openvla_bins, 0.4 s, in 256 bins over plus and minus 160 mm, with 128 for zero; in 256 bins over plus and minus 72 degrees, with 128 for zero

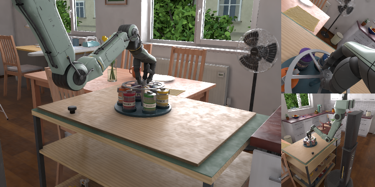R 12 -64 1343, -1 96 27, 67 -19 72, 22, tips 19 34 148, 31 74 150, 8 77 149, -14 52 67. Base. Camera 457, 1 -96 -27

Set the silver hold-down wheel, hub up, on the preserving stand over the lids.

128 134 130 128 128 128 54 126 113 132 130 138 131 128 135 131 128 128 128 128 128 128
